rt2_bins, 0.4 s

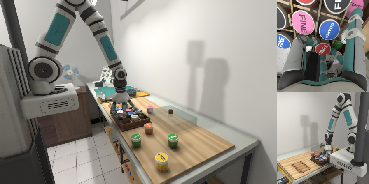R 399 -36 926, 0 0 -100, -69 -72 0, 44, tips 0 -30 146, 100 -33 140, 18 25 147, -17 24 147, -89 -29 145. Base. Camera 138 -745 1264, 45 85 -25, 88 -48 -4

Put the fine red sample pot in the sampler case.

0 128 127 143 128 128 128 161 128 122 128 135 126 122 132 132 128 124 132 128 118 125 122 128 128 128
